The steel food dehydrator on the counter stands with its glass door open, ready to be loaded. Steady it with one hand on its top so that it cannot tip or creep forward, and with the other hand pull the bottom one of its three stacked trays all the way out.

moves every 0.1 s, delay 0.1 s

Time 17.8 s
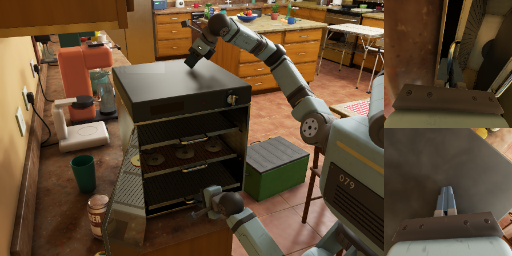C527 R498579530443580520533500594000e590585582 L506678460451549572482413546008e584695352

L506501483
L510501474
L512501468
L514500464
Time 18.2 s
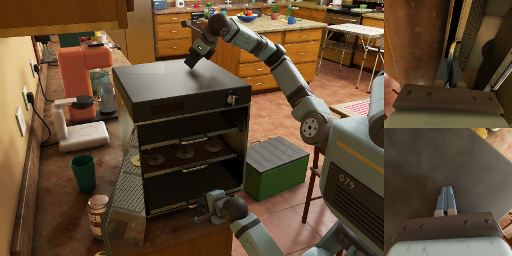C527 R498579530443580520533500594000e590585582 L509678451451549572482413546008e587698343

L515500461
L515500460
L515500461
L515500461
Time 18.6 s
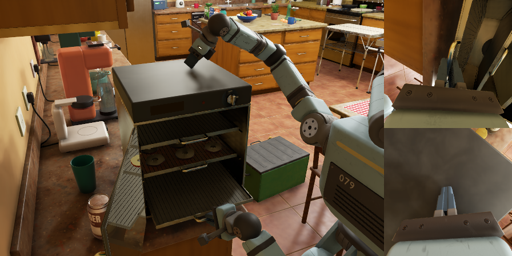C527 R498579530443580520533500594000e590585582 L516679434451549572482413546008e595702328

L514500464
L511500470
L508500477
L506500482
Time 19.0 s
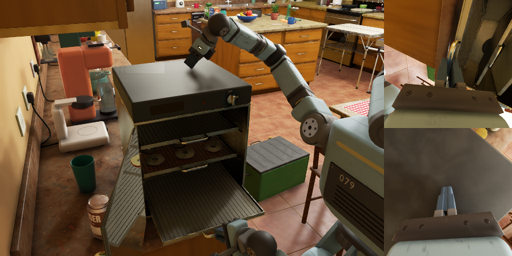C527 R498579530443580520533500594000e590585582 L522679419451549572482413546008e602703317

R500510500 L504500487
L503500490
L502500492
L502500494
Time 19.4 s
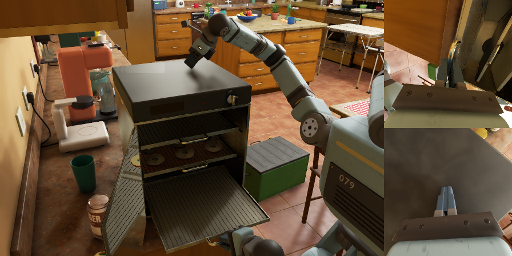C527 R498579530443580520533500594000e590585582 L524679413451549572481413546008e605703313

L501500496
hold
R499509500
hold
hold
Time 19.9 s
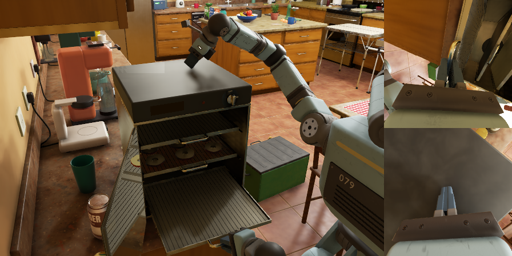C527 R498579530443580519533501594000e590585582 L524679412451549573482413546008e605703313

L500500499499500501523
L499500500
L500499500
R500506500 L501498498
R501498499 L504495493
R505487498500500498540 L508492488500500500540
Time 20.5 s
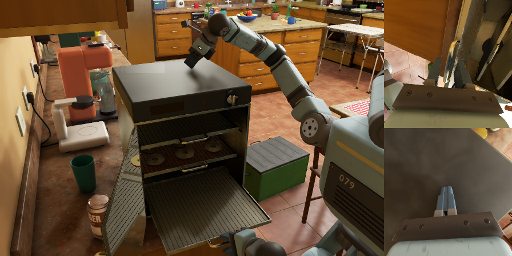C527 R498579530444580520533500594000e590584582 L524678412451549572482413546031e605703311

R519476493500500499540 L513488482500500500540
R533472488500500500540 L516486479500500500540
R536477488500500501540 L514487481500500500522
R530487491500500500540 L510490486
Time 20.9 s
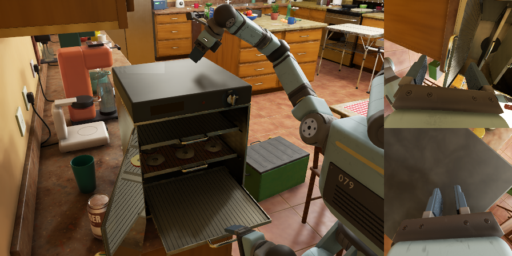C527 R508569526444581520533500594049e596579580 L530672403451549572482413546094e609701304

R515495496500500499537 L504495493
R503499499 L501499498
R499501500
L500501500
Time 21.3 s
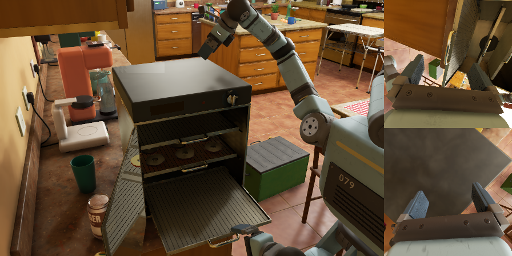C527 R513567524445581520533500594094e598578580 L532670401451549572482413546094e610700302

hold
hold
hold
hold
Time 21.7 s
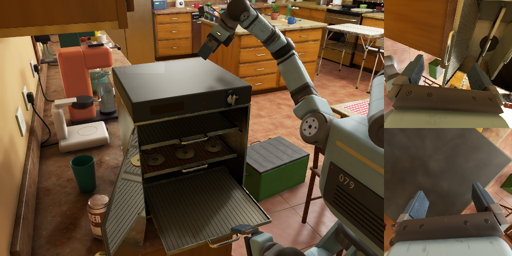C527 R513567524445581520533500594094e598578580 L532670401451549572482413546094e610701303

hold
hold
hold
hold
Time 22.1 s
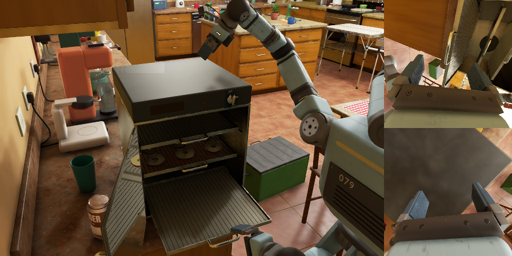C527 R513567524445581520533500594094e598578580 L532670401451549572482413546094e610701303

hold
hold
hold
hold
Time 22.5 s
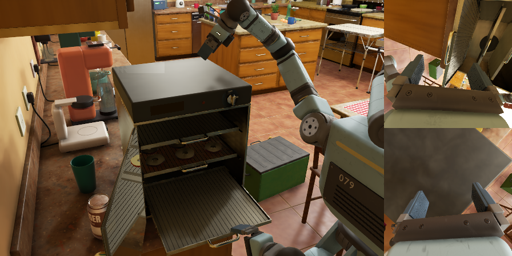C527 R513567524445581520533500594094e598578580 L532670401451549572482413546094e610701303

done
